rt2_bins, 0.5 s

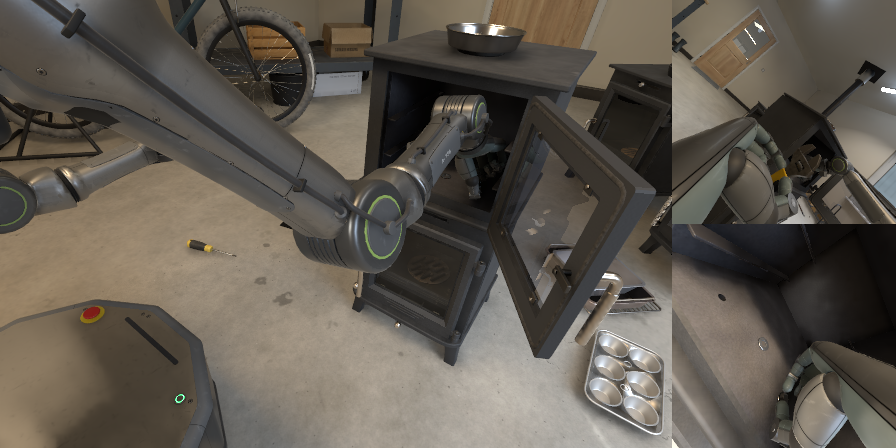R 813 -439 508, 15 -38 -91, 97 23 6, 7, tips 21 38 128, 22 72 130, 7 53 90, -11 48 81, -25 48 72. L 581 -13 599, 0 -100 0, -98 0 -18, 4, tips 20 -39 129, 22 -68 130, 8 -53 74, -12 -52 66, -26 -50 60. Camera 55 -580 921, 66 46 -59, 59 -81 3

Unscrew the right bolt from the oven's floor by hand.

0 128 128 128 128 128 128 255 126 136 126 129 121 126 128 128 128 128 128 128 128 128 128 128 128 128 128 128 128 255 128 128 128 128 128 128 128 128 128 128 128 128 128 128 128
